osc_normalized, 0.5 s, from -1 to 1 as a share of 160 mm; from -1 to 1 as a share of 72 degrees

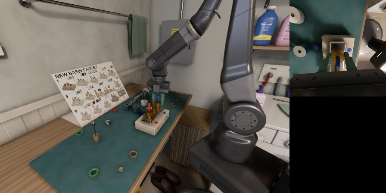R 405 108 109, 0 0 -100, -83 -55 0, 35. Base. Camera -89 521 441, 76 -50 -42, -55 -83 0

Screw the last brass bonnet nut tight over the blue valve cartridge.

[0.005, -0.001, 0.000, -0.001, 0.001, -0.762, 1.00, 0.000, 0.000, 0.000]
